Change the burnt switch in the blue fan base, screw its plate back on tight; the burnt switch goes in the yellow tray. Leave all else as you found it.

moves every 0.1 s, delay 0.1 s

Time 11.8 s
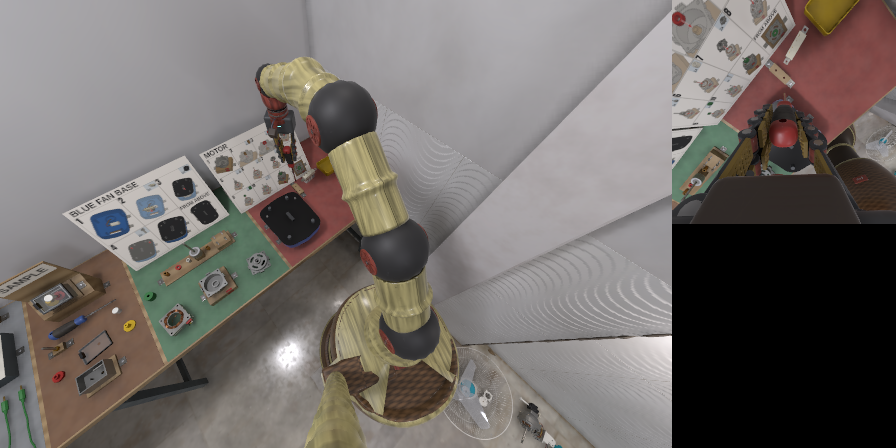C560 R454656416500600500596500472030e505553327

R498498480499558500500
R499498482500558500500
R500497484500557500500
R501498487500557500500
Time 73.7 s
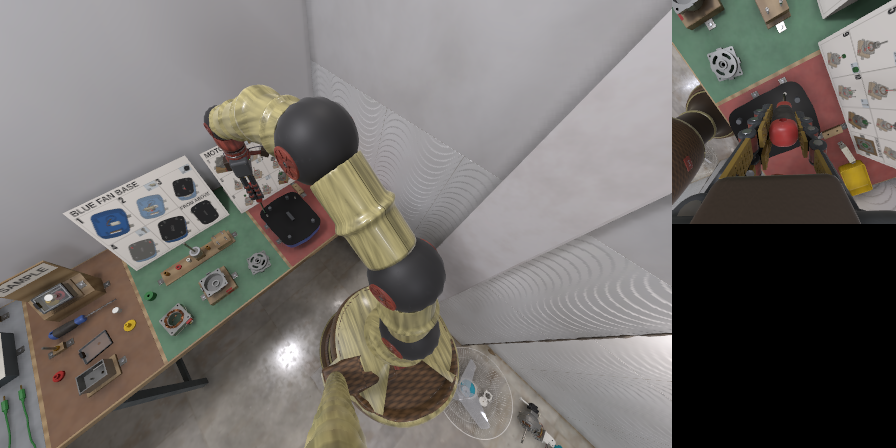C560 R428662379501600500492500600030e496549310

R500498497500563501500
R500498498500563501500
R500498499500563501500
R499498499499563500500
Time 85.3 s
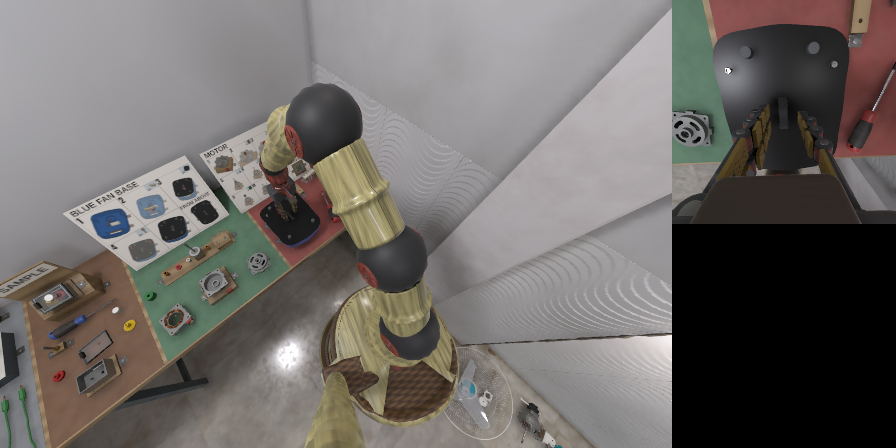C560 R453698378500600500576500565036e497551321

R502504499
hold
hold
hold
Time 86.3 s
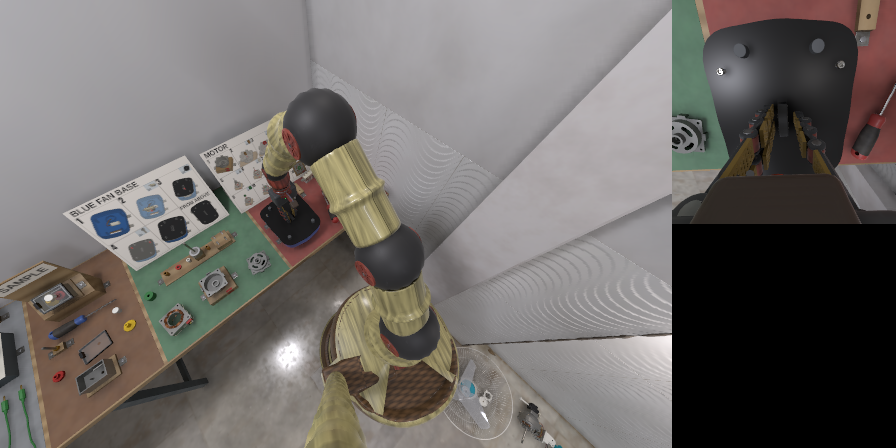C560 R453702378500600500576500565026e496553322

hold
hold
hold
hold
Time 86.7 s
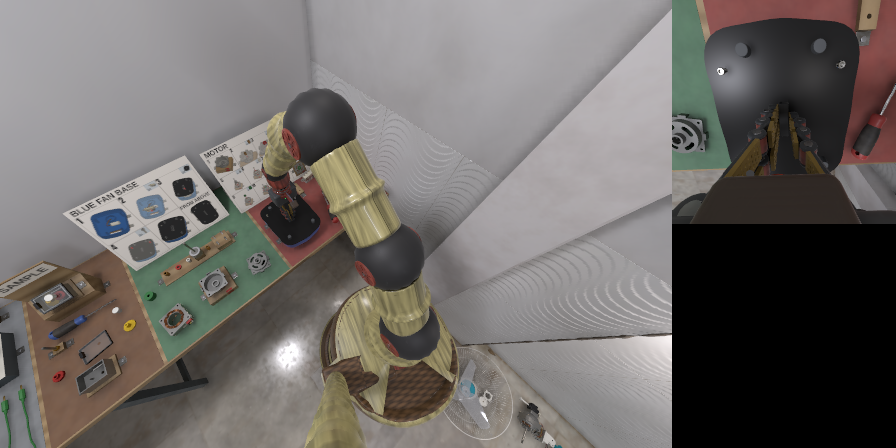C560 R453702378500600500576500565014e496553322

hold
hold
hold
hold
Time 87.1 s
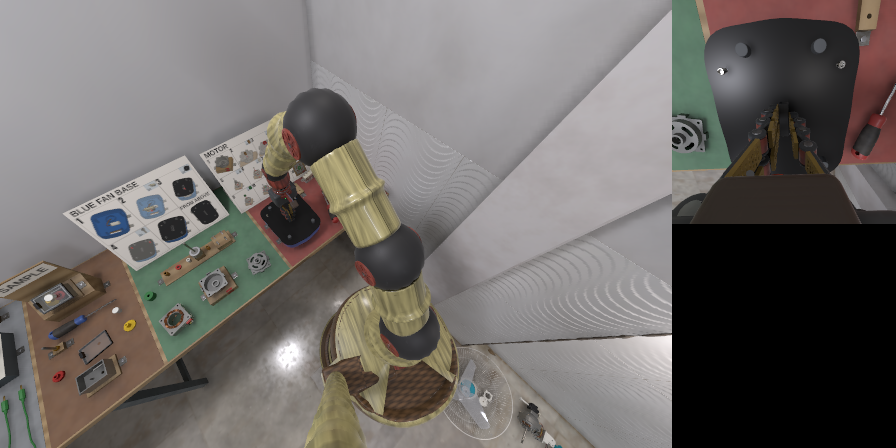C560 R453702378500600500576500565013e496553322

R502496500
R502494500
R501491499
R501489499
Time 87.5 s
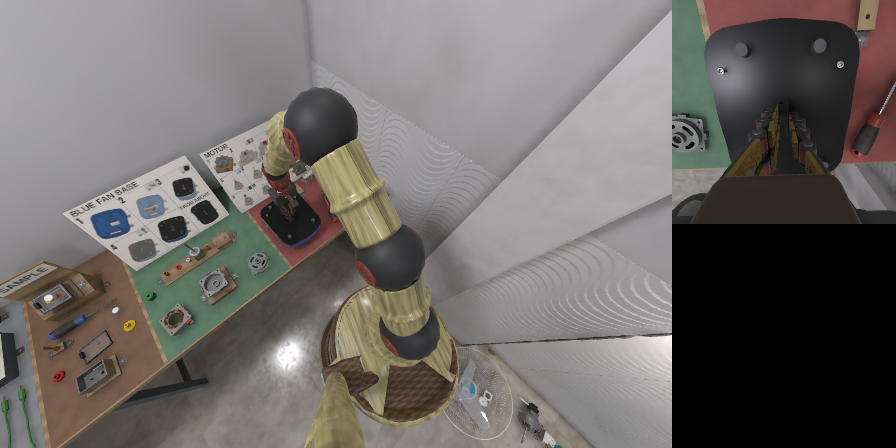C560 R453700378500600500576500565013e497553322

R501487500
R501486500
R501487499
R501489499
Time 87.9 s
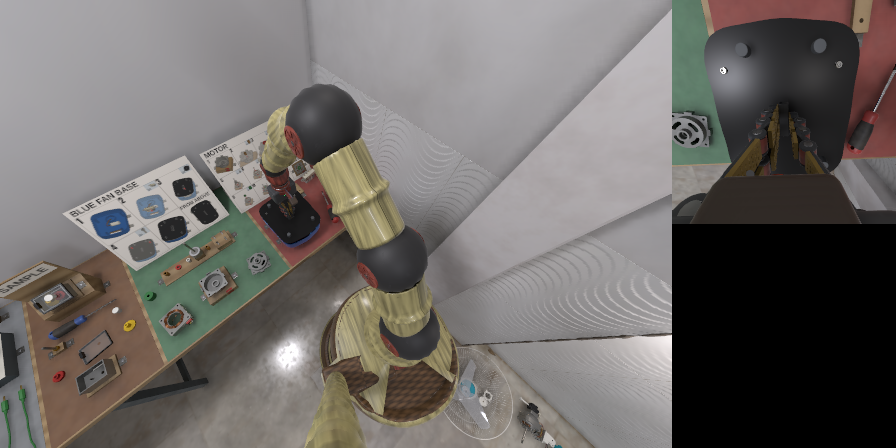C560 R453696378500600500576500565013e498551320

hold
hold
hold
hold
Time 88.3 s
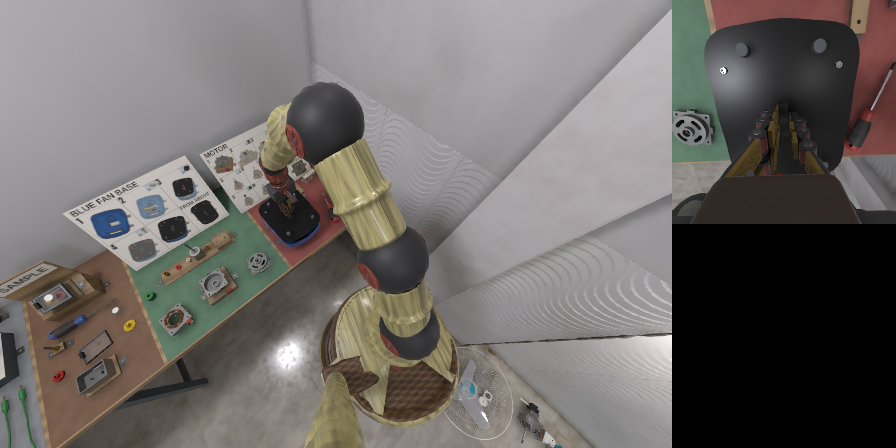C560 R453695378500600500576500565013e498550319

hold
R500497501500505500500
R497497504500512500500
R494498507500521500500
R492498509500528500500
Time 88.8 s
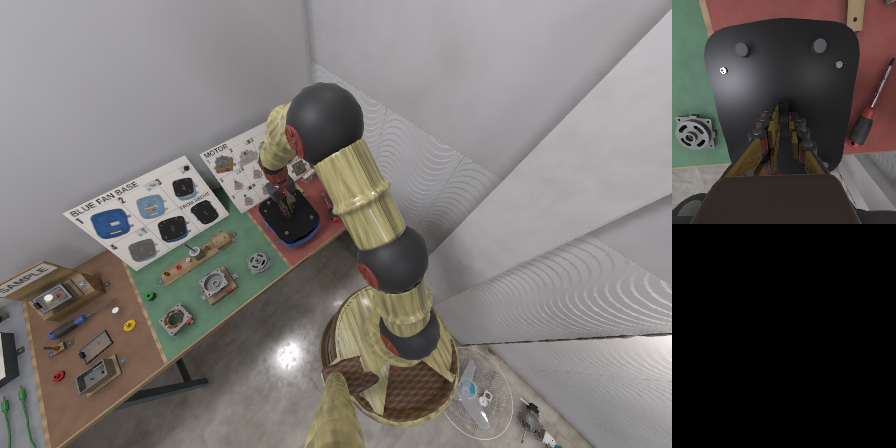C560 R451694380500600500583500556013e497551321

R491498511500533500500
R491497512500534501500
R491498512501534501500
R490497512501533501500
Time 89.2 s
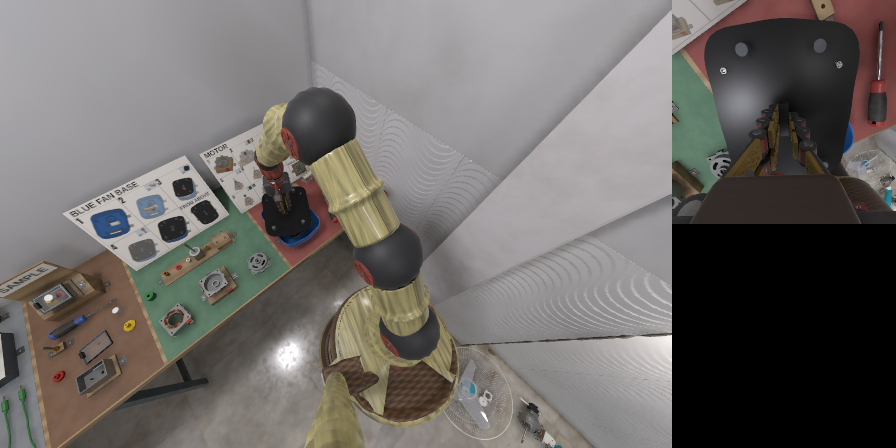C560 R448695384500600499598500519013e496553322

R490498511500534500500
R490498511500534500500
R491498512500534500500
R491498512501533501500
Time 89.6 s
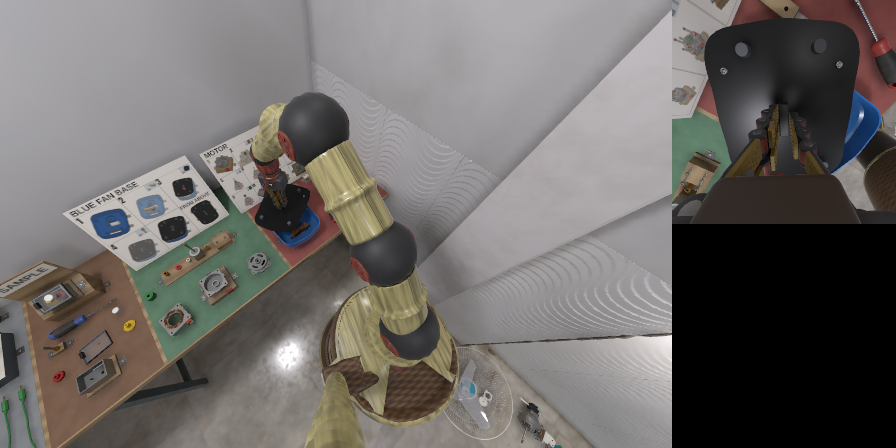C560 R443695389501600500594499466013e493558326

R492498511501532501500
R493501509500528501500
R495505506500520501500
R498510503500511500500
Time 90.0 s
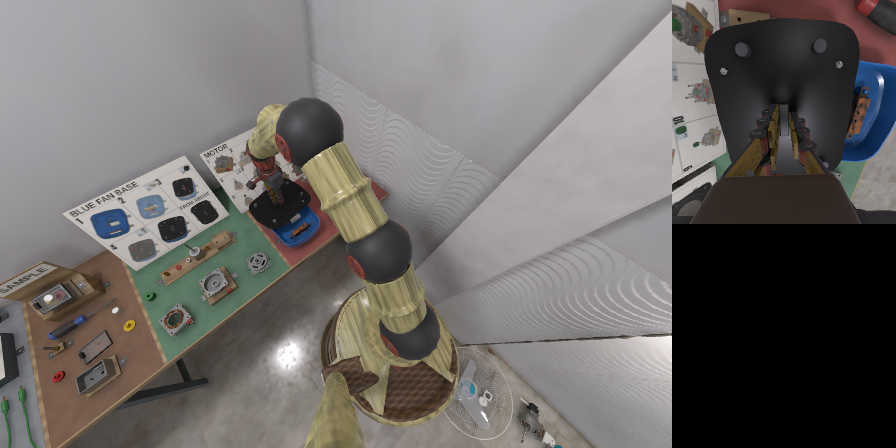C560 R439695394500600500571500430013e491561328

R500512501
R500510500501501500500
R501507499
R502503498
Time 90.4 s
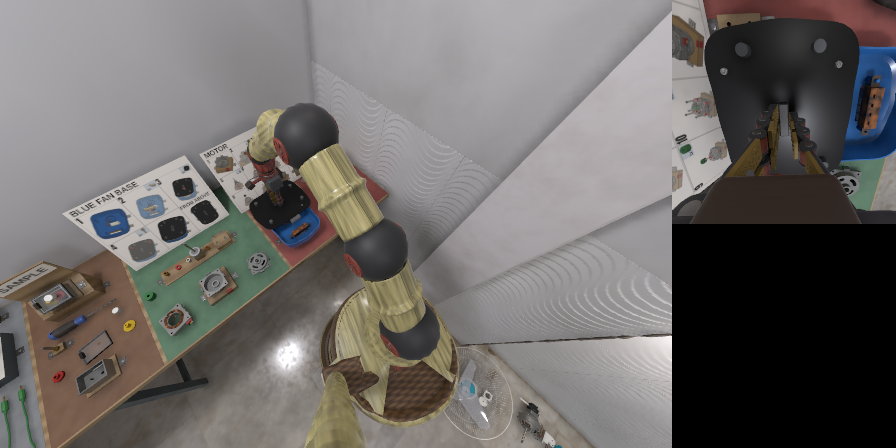C560 R439700394500600500567500425013e490563329

R502500499
Re495504507
hold
hold
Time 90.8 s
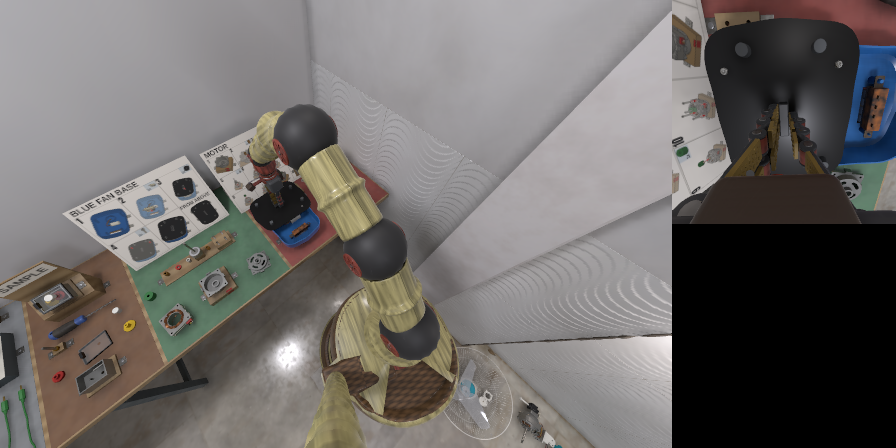C560 R439702394500600500567500425013e489564330

R501498499
R501498499500500500523
hold
hold
hold
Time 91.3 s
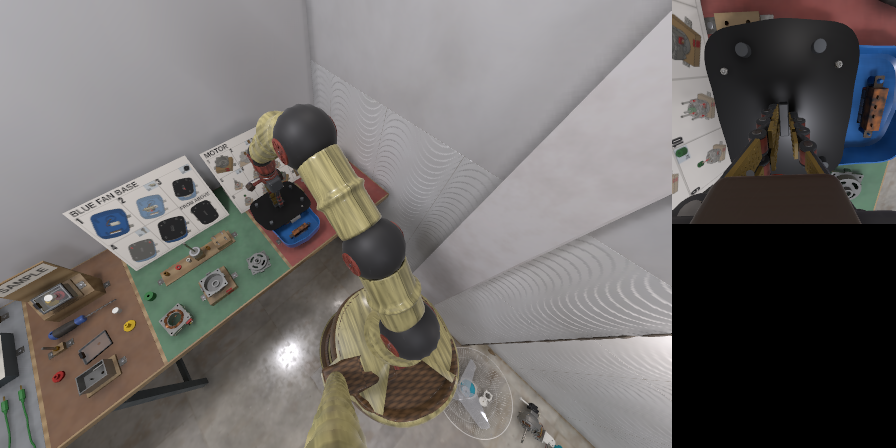C560 R439702394501600500567500425013e489564330

hold
hold
hold
hold
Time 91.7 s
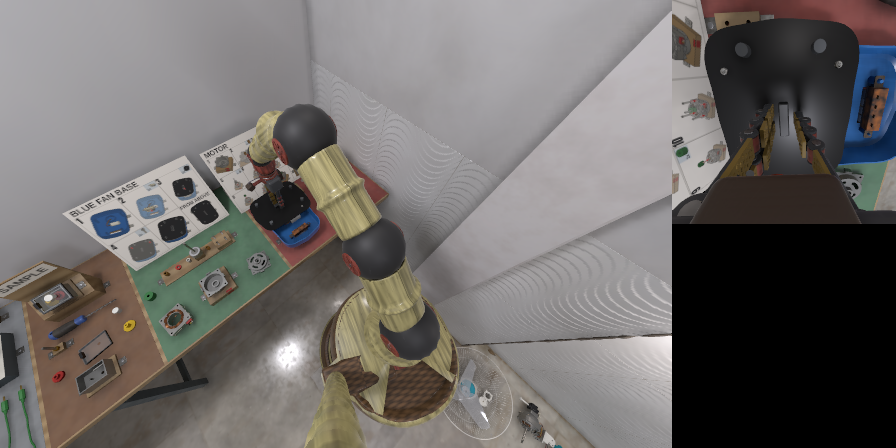C560 R439702394500600500567500425032e489564330

hold
R501494499
R501488499
R501480499
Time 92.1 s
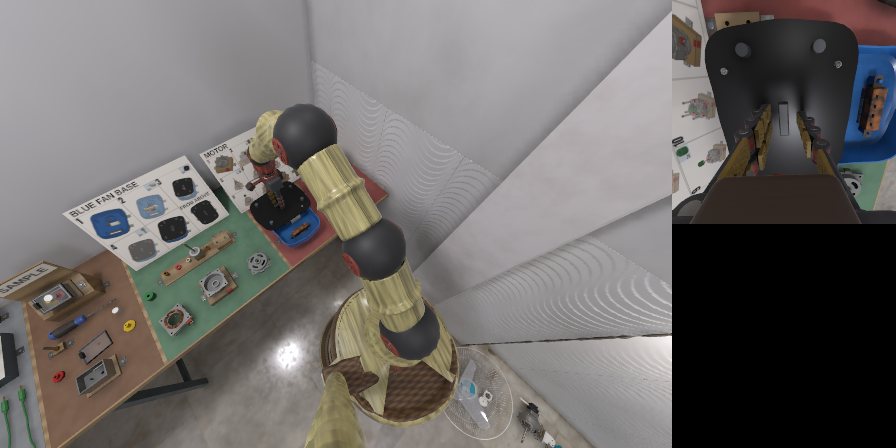C560 R439701394500600500567500425036e489564330

R502474498
R504472496
R508474492
R517483482
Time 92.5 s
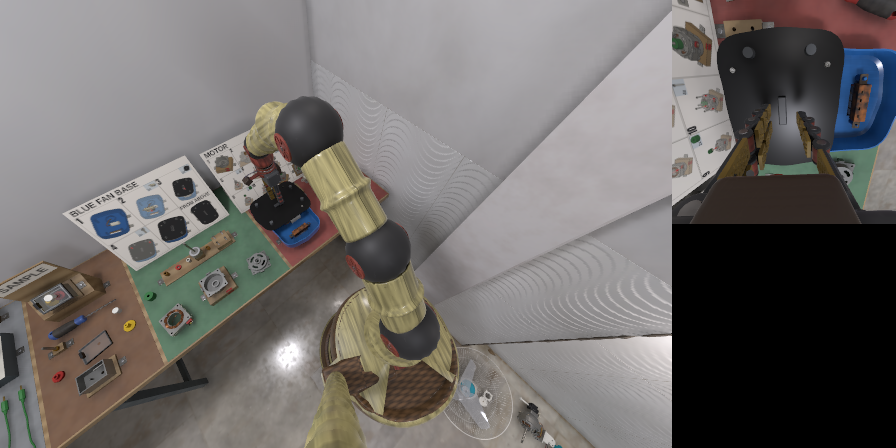C560 R439691394500600501567500425036e492559327

R526493472
R534503462499501500500
R537507457
R537509457
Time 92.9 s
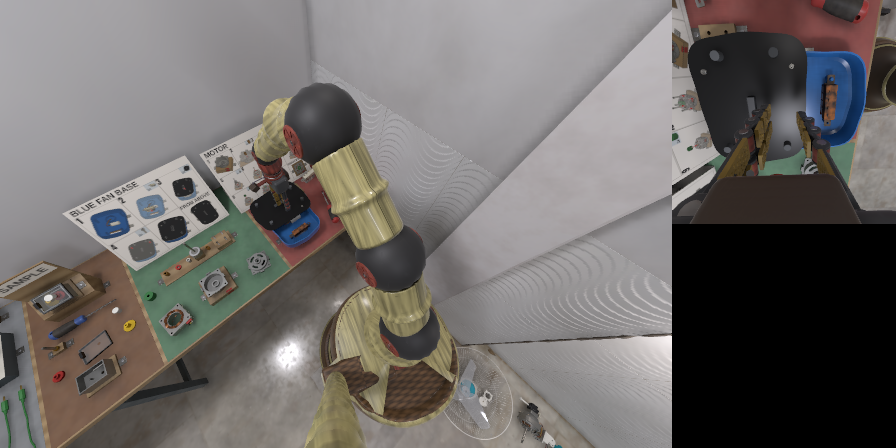C560 R450690382500600500566500425036e498550320

R534510462
R525509472
R516507482
R508502492
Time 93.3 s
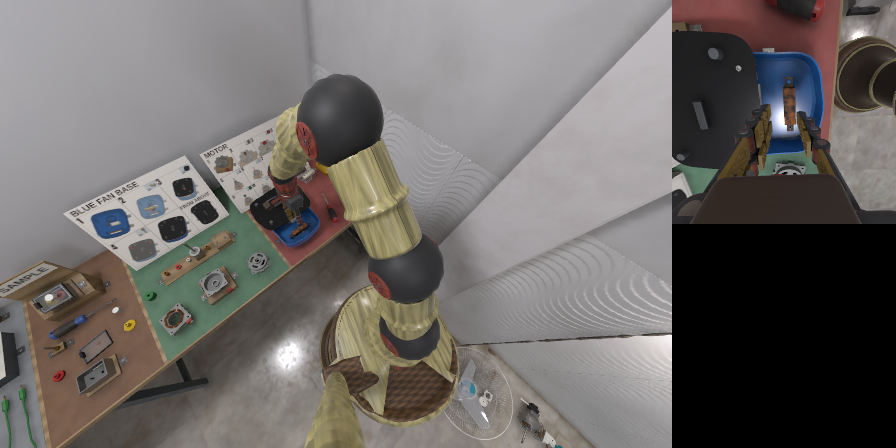C560 R462694368500600500566500425036e503544313

hold
hold
hold
R502508499
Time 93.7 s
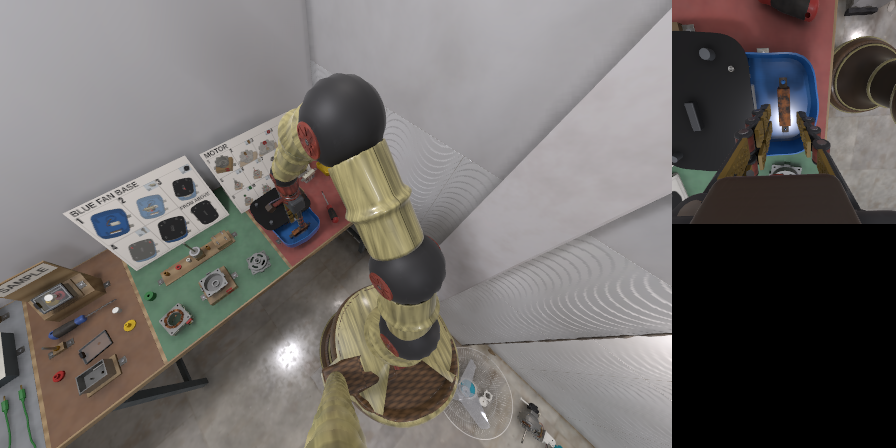C560 R463695367500600500566500425036e504544313

R502519499
R502530498500501500500
R501532499
R502526499
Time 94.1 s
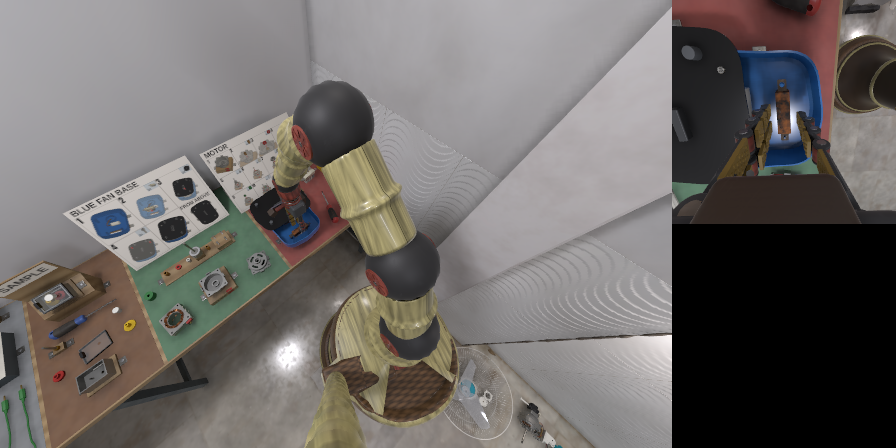C560 R463704367501600499565499424036e501548317

R501515500
R501504500
R501499499
hold
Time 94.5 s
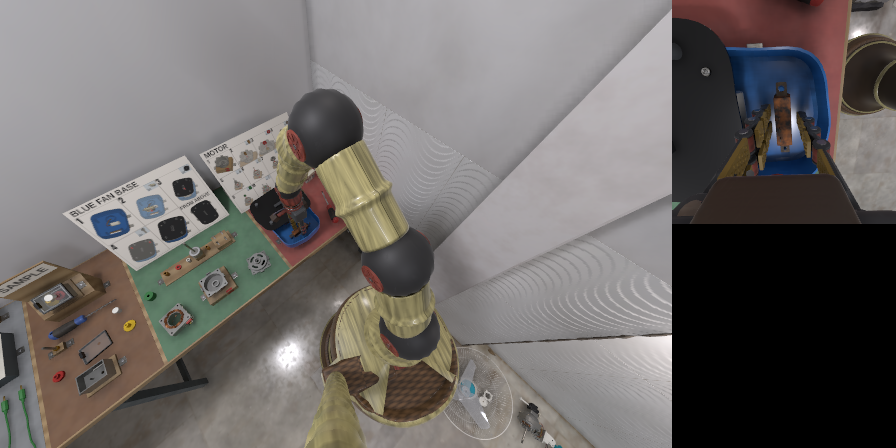C560 R463710366500600500565499424036e498552320

hold
hold
hold
R501499500
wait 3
R501498500500500500464
hold
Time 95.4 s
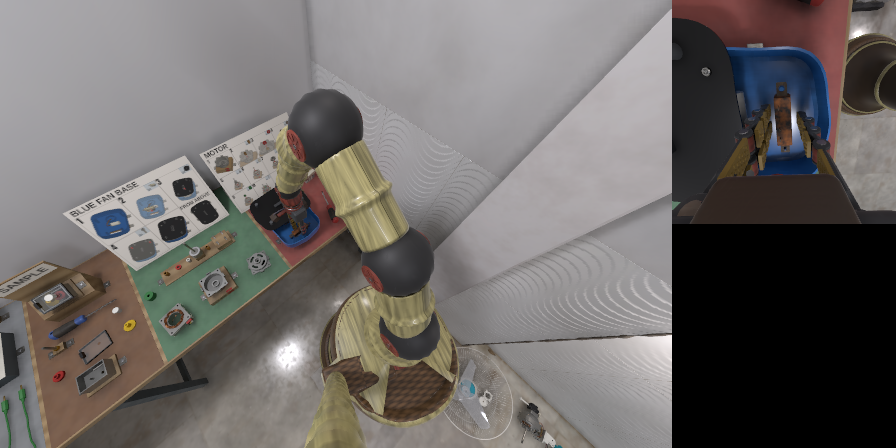C560 R463710367500600500565500424036e498552320

hold
hold
hold
hold
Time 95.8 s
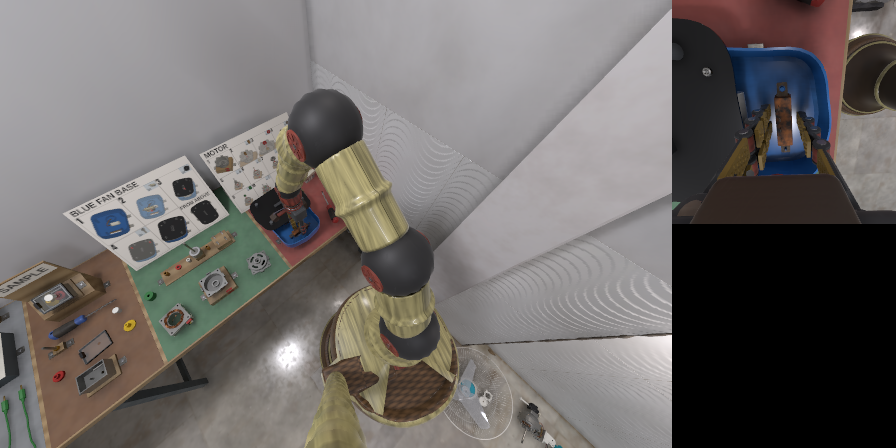C560 R463710367500600500565500424033e498553320

hold
hold
hold
hold
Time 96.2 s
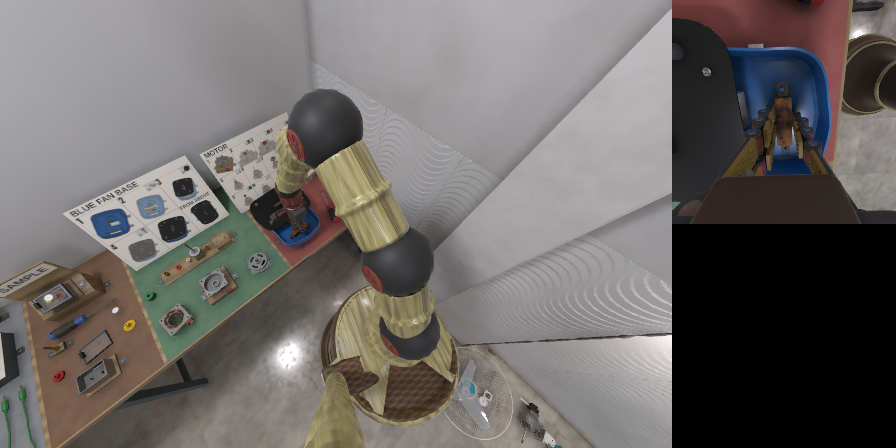C560 R463710367500600500565500424021e498553320

hold
hold
R501497499
R501494499
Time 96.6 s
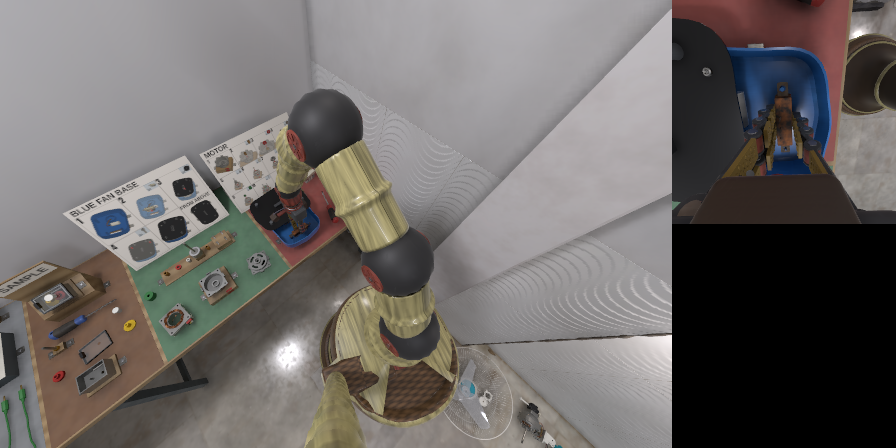C560 R463710367500600500565500424021e498552320

R501486499
R502476499
R502466499
R502458499
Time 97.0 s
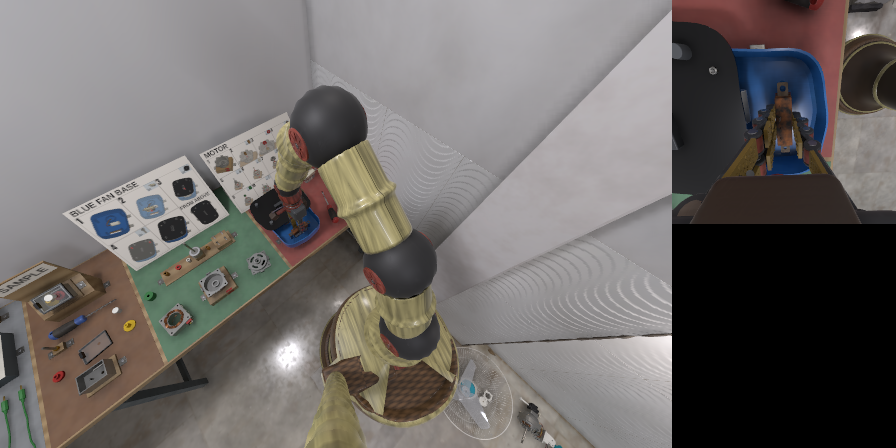C560 R463705366500600500565500424021e500550318

R503457505
R505461514
R510472529
R514484544
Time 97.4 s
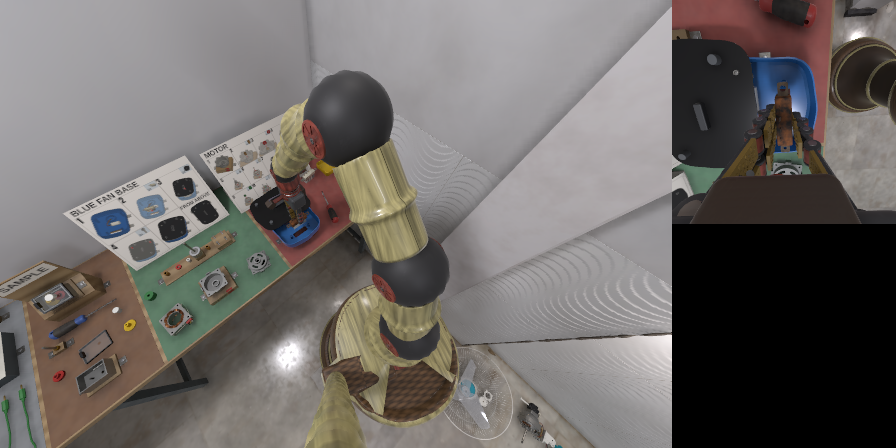C560 R464689370500600500565500424021e506542312

R518493555
R520498560
R521498561
R521498560
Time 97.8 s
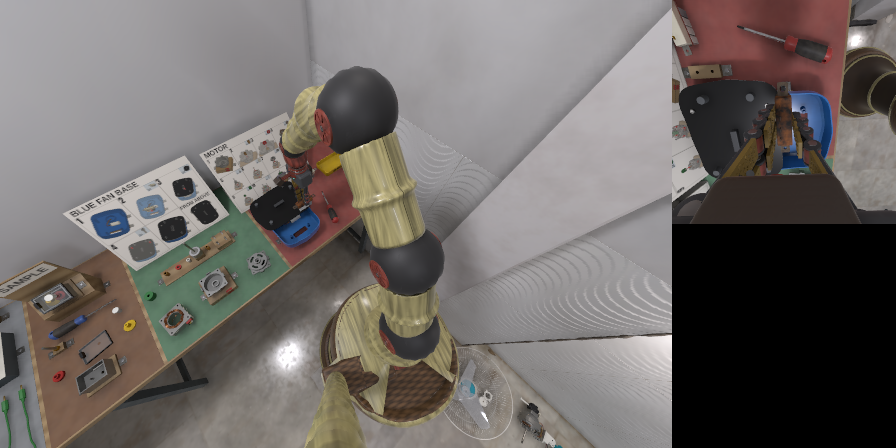C560 R471686393500600498565499424021e510548325

R520498560
R520499561
R520501561
R521503561
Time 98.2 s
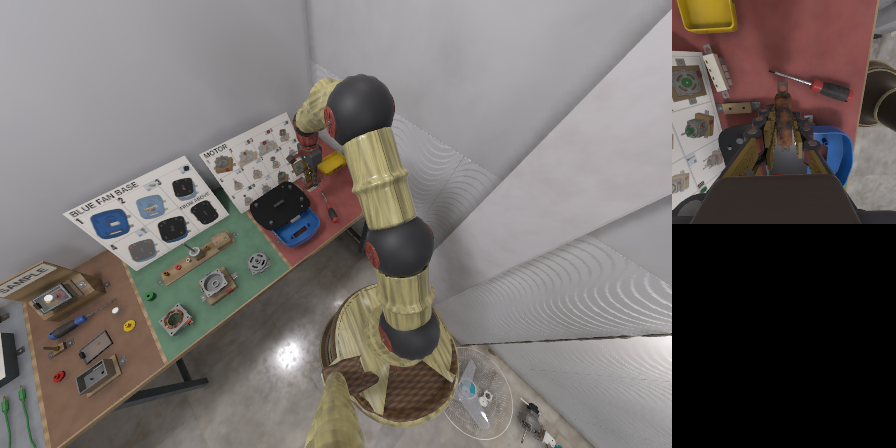C560 R478686415500600499565499424021e511556335

R520503560
R520503561
R520506560502499500500
R520509559
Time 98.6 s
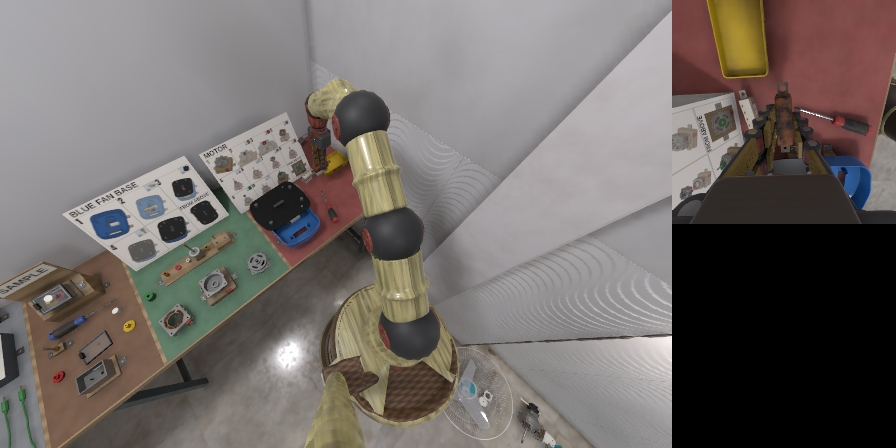C560 R486688443500600498565499424021e515576353

R518513554
R515518547
R512520538
R509518526
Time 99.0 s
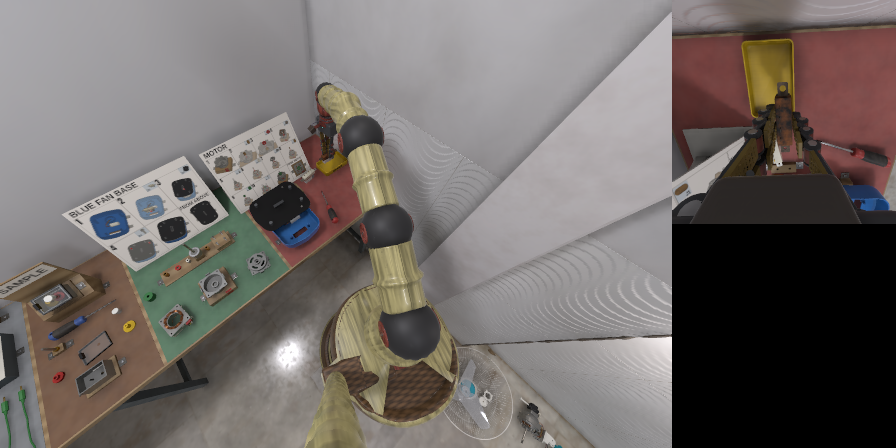C560 R493695464500600499566499425021e517601366

R505512515
R502505505
hold
hold
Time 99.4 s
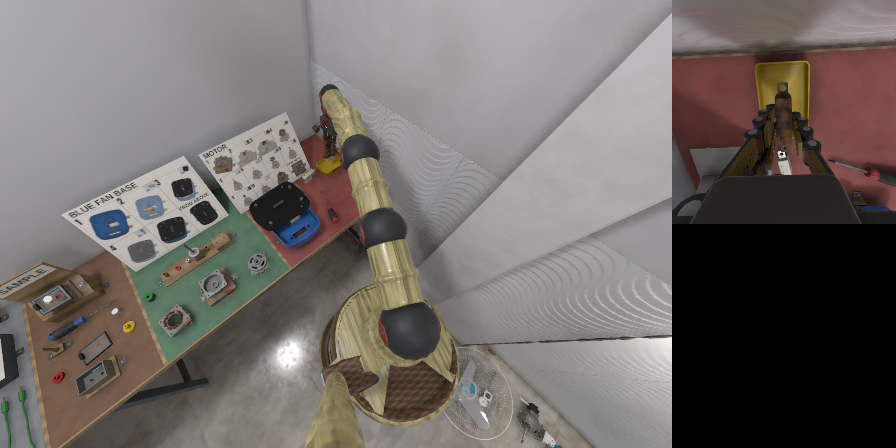C560 R495699471500600500566500425021e518611368

hold
hold
hold
R501499495
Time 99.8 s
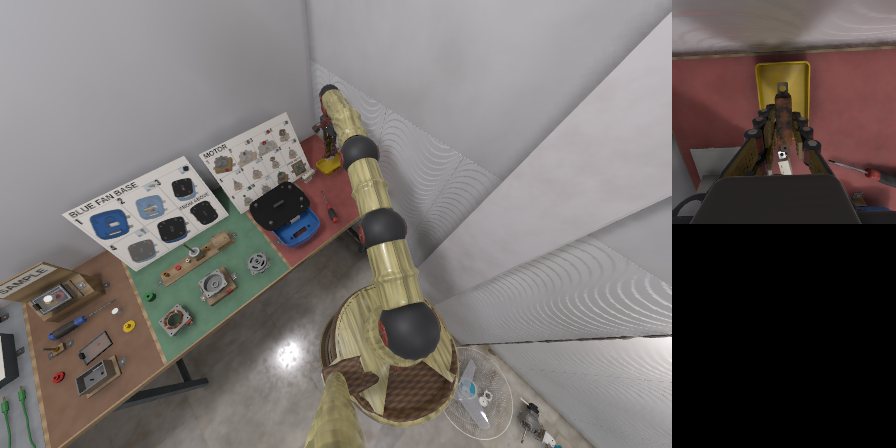C560 R495699471500600500566500425021e518611369

R501499494
hold
R500498496
hold
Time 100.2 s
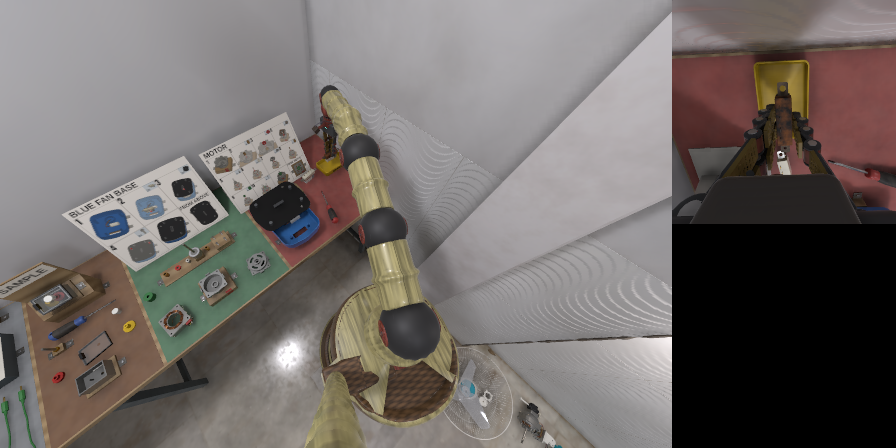C560 R495700470500600500566500425021e518609368

hold
R502505498
R504512499
R505521500
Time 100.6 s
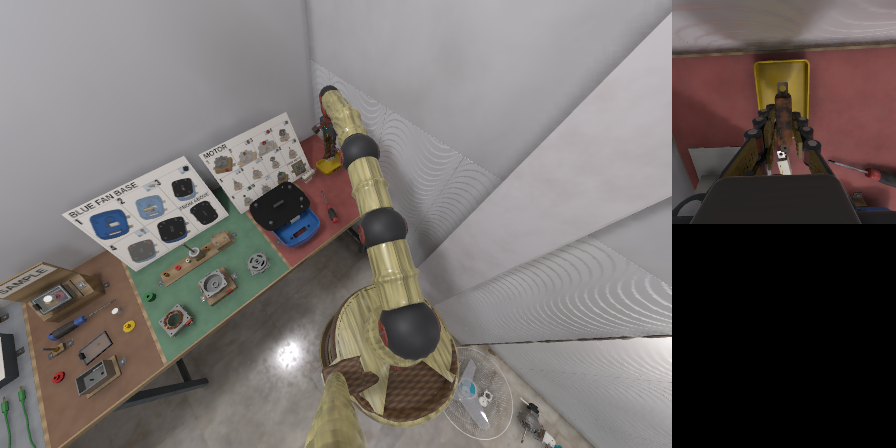C560 R495700470500600500566500425021e518610368

R504523500
R502519498
R501512498
R501505497
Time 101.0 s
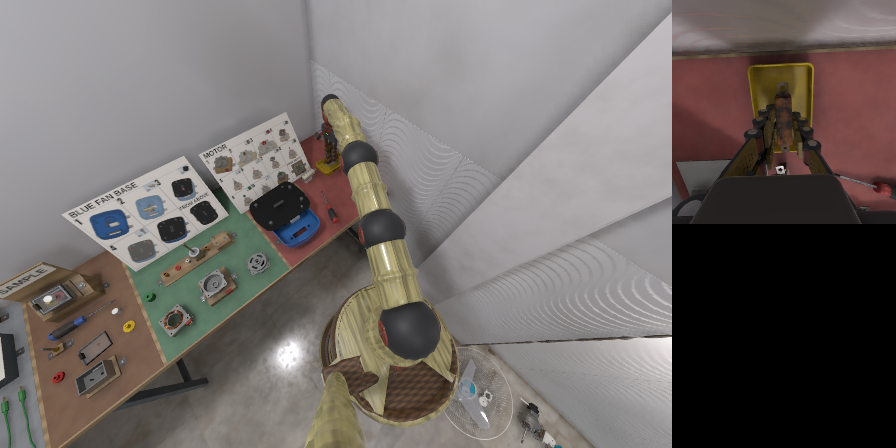C560 R496710471500600499566499425021e518617370

R501504496
hold
R501500497
hold
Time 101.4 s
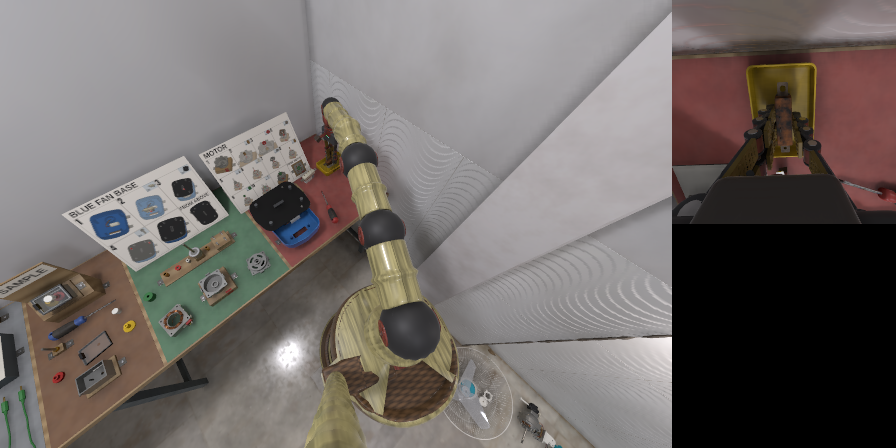C560 R496712471500600500566500425021e518618370

hold
R501498496500500500515
hold
hold
hold
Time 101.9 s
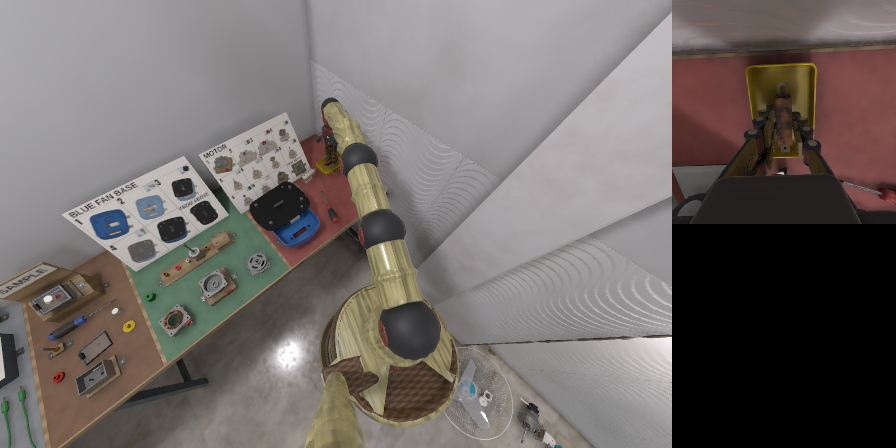C560 R496713471500600500566500425021e518619370

hold
R501498497
R501497497
R501493497
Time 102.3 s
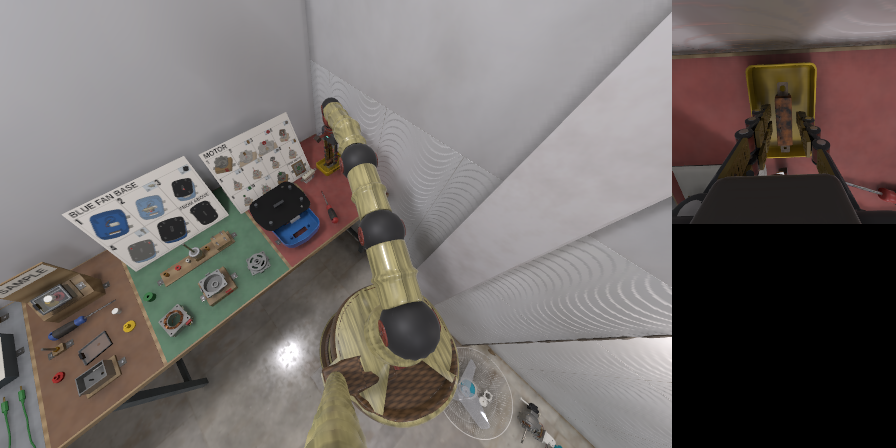C560 R496713471500600500566499425036e518619370

R501488497
R501480496
R500474495
R495468492
